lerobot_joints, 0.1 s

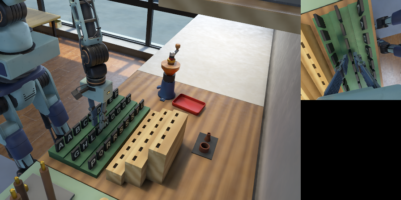R joints -6 40 -12 121 21 22 67, 432 -34 85, -1 0 -100, -100 1 1, 22. Torso joints 428. Base. Camera 868 -623 714, -30 76 -58, 91 42 7
{"j1.pos": -5.7, "j2.pos": 39.5, "j3.pos": -12.2, "j4.pos": 120.9, "j5.pos": 21.1, "j6.pos": 22.1, "j7.pos": 66.9, "grip.pos": 16, "t1.pos": 428.0, "forward.pos": 0.0, "left.pos": 0.0, "turn_left.pos": 0.0}

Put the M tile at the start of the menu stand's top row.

{"j1.pos": -4.5, "j2.pos": 42.2, "j3.pos": -10.6, "j4.pos": 120.6, "j5.pos": 22.1, "j6.pos": 19.5, "j7.pos": 65.9, "grip.pos": 16, "t1.pos": 428.1, "forward.pos": -0.1, "left.pos": 0.0, "turn_left.pos": 0.0}
